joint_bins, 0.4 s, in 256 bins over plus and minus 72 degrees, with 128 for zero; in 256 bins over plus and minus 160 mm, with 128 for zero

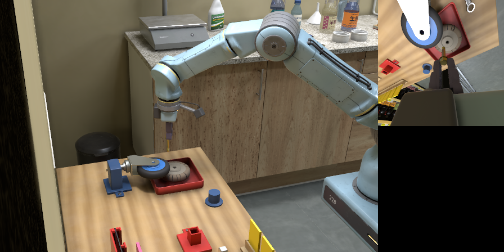R joints 24 49 -17 76 -3 67 -40, 577 -340 160, 0 0 -100, -37 -93 0, 12. Torso joints 546. Base. Camera 904 829 795, -28 -85 -45, -95 31 2

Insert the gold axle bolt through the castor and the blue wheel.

138 128 149 124 109 128 64 0 128 128 128 128
